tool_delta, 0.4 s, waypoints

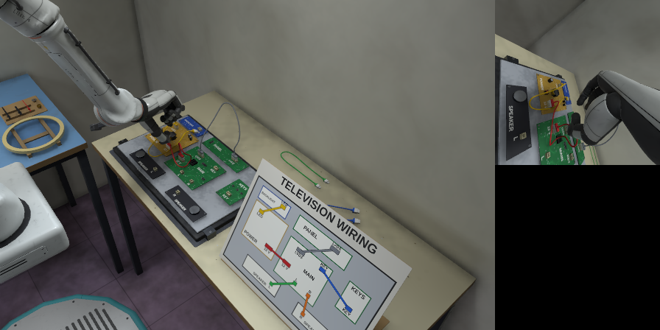R -233 830 1073, 41 90 18, 4 -21 98, 10, tips 25 44 154, 25 89 156, 9 62 105, -14 57 93, -30 55 85. Base. Camera 967, 0 67 74, 100 0 0

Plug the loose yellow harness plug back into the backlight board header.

R485523512507502548501t500499500i500500500m500500499l500500500 B500500500
